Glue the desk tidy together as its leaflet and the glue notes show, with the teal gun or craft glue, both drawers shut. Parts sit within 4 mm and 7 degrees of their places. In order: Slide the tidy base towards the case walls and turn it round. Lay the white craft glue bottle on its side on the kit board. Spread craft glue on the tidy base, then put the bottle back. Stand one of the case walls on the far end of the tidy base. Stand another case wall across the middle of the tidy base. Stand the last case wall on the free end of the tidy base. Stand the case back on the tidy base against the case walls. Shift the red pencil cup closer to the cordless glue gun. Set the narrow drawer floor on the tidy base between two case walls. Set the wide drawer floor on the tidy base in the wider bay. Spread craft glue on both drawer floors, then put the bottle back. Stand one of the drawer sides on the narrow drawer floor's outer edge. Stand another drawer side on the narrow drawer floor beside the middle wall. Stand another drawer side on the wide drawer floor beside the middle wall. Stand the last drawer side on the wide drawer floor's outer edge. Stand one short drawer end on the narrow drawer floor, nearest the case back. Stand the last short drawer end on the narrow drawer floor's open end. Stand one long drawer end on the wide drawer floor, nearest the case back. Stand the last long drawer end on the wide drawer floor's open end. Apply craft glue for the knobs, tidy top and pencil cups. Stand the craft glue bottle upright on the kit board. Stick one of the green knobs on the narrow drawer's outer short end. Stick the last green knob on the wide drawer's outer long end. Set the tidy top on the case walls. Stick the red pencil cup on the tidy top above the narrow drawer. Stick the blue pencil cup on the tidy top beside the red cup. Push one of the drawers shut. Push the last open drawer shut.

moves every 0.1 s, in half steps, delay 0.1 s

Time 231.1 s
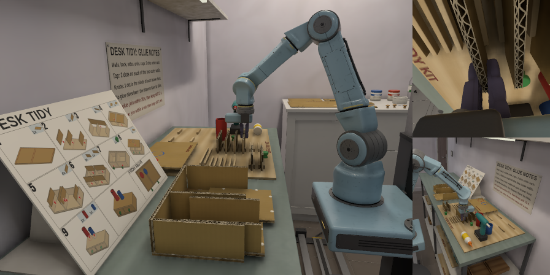C515 R535578531500600499401500516006e598478509

hold
hold
R500478500
R500458500
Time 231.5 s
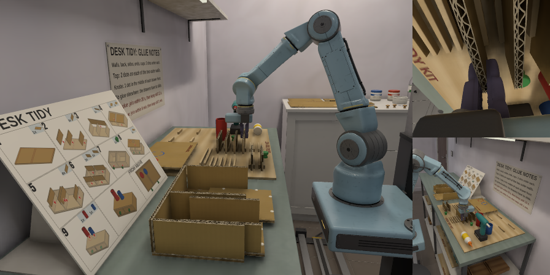C515 R535578531500600499401500517006e598478509

R501452494502502501500
R499458484501506498500
R497466458501512498500
R494474432500520500500
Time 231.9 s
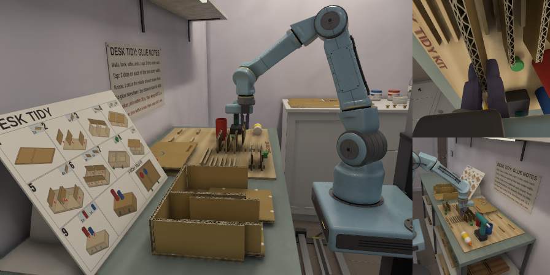C515 R535568528500600500402500520006e601476503

R497480411500528500500
R496484399498532499500
R495484392500534500500
R495486392500534500500
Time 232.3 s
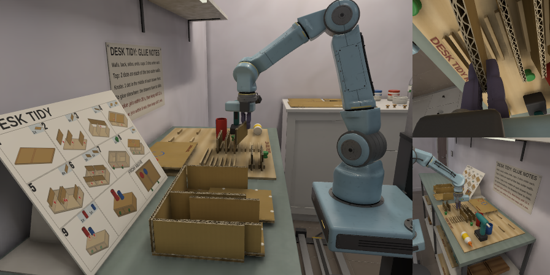C515 R534563508500600499409500541006e603473492

R497488393500532500500
R496490394498532499500
R495490392497534501500
R494492393499534502500
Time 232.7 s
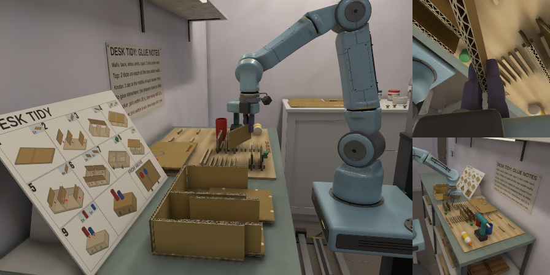C515 R532560482500600499424501565006e605471482

R495492392500534500500
R495494392500534500500
R495494392500536500500
R494494393498534499500
